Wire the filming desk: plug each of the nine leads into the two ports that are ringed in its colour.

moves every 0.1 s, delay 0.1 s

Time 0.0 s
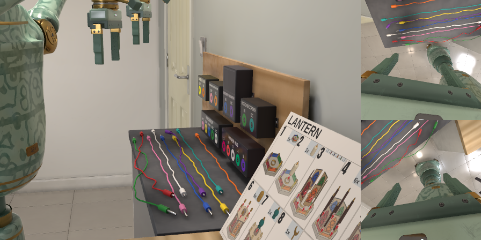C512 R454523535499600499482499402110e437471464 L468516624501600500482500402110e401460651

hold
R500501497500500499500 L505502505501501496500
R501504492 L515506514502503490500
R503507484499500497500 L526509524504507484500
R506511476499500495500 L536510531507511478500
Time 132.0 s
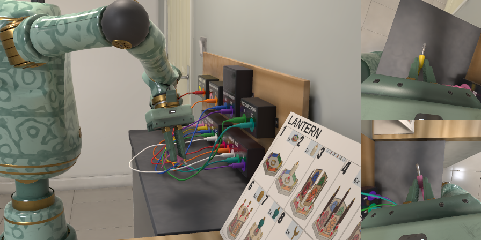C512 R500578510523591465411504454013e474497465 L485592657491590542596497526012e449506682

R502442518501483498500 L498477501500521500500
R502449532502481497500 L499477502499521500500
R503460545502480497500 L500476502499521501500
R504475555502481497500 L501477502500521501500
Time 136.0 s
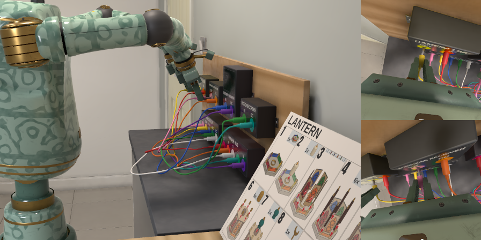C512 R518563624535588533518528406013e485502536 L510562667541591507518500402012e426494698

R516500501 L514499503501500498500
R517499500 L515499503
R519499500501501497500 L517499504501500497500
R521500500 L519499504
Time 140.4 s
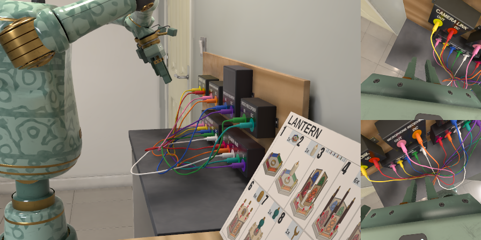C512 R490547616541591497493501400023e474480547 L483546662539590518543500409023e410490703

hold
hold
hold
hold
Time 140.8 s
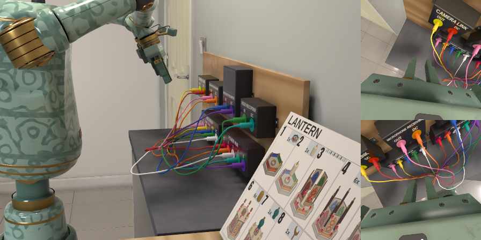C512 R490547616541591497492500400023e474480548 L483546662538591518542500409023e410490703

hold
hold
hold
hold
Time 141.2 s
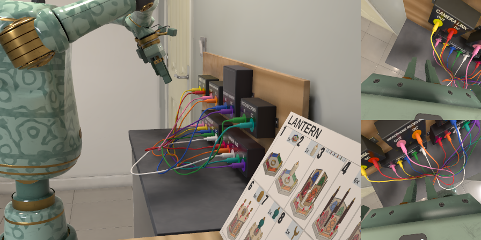C512 R490547616541591497493500400023e474480548 L483546662538591518542500409023e410490703

hold
hold
hold
hold
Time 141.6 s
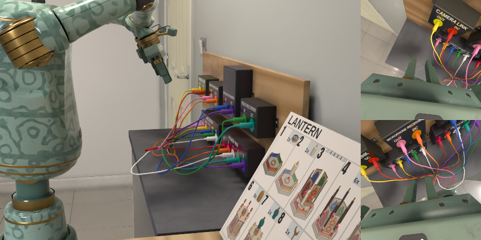C512 R490547616541591497493500400023e474480548 L483546662538591518542500409023e410490703

done
